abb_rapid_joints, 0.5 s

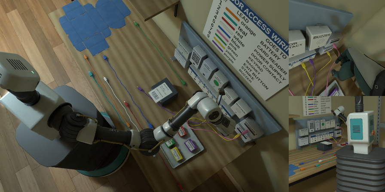R joints 44 55 76 16 -100 56, 449 -684 200, 8 5 -100, 18 -98 -4, 13, tips 15 27 124, 15 67 125, 7 43 74, -10 40 66, -22 39 60. Torso joints 316. Base. Camera 67 -576 1216, 26 25 -93, 61 -79 -5
MoveAbsJ [44.5,54.8,75.6,16.0,-100.1,56.4], vmax, fine, tool0;
g_MoveTo 12.5;
Set_thumb [15.3,27.4,123.9];
Set_index [15.3,66.6,125.1];
Set_middle [6.6,43.3,74.0];
Set_ring [-10.2,40.3,65.8];
Set_little [-21.6,39.1,59.8];
Set_torso [316.4];
Set_base [0.0,0.0,0.0];

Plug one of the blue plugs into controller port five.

MoveAbsJ [44.3,55.4,74.5,16.9,-99.2,56.1], vmax, fine, tool0;
g_MoveTo 12.3;
Set_thumb [15.4,27.2,123.9];
Set_index [15.2,66.8,125.1];
Set_middle [6.6,43.3,73.3];
Set_ring [-10.2,40.2,65.0];
Set_little [-21.4,39.3,59.1];
Set_base [16.9,47.8,0.1];
